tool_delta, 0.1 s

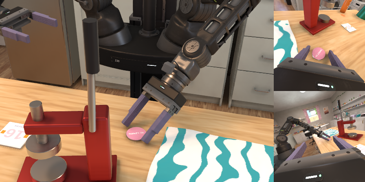R -294 373 925, 87 7 -49, -50 8 -86, 110. L 0 549 665, -62 63 -46, -60 0 80, 76. Camera 567, 0 54 84, 100 0 0

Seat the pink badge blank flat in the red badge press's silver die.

R500500500500500500500 L500500500500500500470
